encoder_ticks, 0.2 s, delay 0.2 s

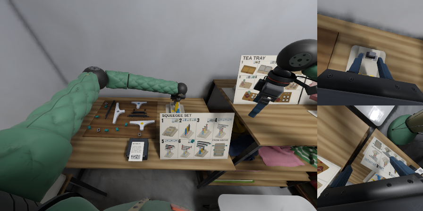R joints 108 79 -94 135 -78 97 2, 522 -376 383, 0 1 -100, -82 58 0, 110. L joints 86 19 -104 94 52 -73 91, 857 -68 120, 52 5 -86, 8 -100 0, 43. Torso joints 696. Base. Camera 146 4 701, 73 8 -68, 11 -99 0
3274,2941,980,3579,1157,3149,2068,110,3023,2264,865,3120,2636,1221,3080,43,696,0,0,2048

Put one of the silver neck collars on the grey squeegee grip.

3274,2941,980,3579,1157,3149,2068,110,3031,2272,874,3139,2651,1208,3074,43,696,0,0,2048
